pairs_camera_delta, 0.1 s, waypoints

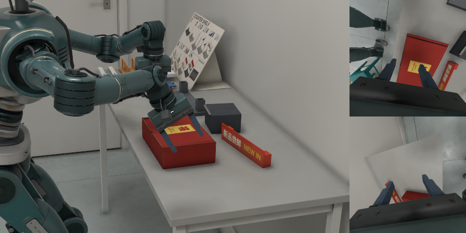R 32 63 1598, 45 78 44, -85 52 -5, 75. L -72 -81 1943, -1 93 36, 95 -10 29, 60. Base. Camera 1594, 1 -93 -36

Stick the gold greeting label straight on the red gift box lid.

done
